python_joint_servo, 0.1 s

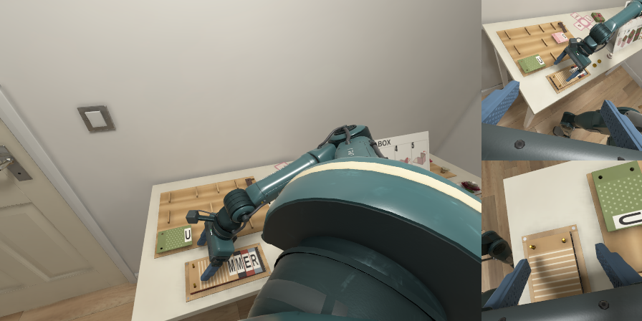R joints 43 79 -80 133 -126 41 8, 326 -216 56, 29 40 -87, 80 -59 0, 88. L joints 48 35 -25 130 -85 87 0, 345 49 337, 4 -79 -61, -98 -15 14, 110. Torso joints 449. Base. Camera 83 -70 571, 50 -65 -57, -79 -61 0
right.servo_j([0.754, 1.380, -1.393, 2.325, -2.198, 0.720, 0.135])
right.gripper.move(0.088)
left.servo_j([0.843, 0.605, -0.434, 2.266, -1.488, 1.521, -0.004])
left.gripper.move(0.110)
torso.move(0.449)
base.move(0.000, 0.000, 0.000)

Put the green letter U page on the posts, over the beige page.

right.servo_j([0.816, 1.288, -1.349, 2.175, -2.034, 0.733, -0.002])
